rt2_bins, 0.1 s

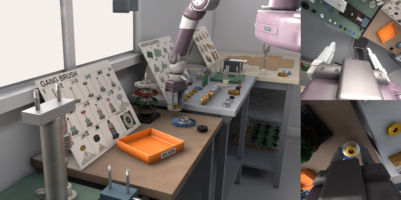R 387 -470 46, 0 0 -100, -66 -75 0, 55. L 467 317 489, 0 0 -100, 0 -100 0, 94. Base. Camera 357 935 497, 10 -95 -29, -99 -11 1

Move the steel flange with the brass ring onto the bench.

0 128 128 123 128 128 128 134 128 128 128 128 128 128 0 128 128 128
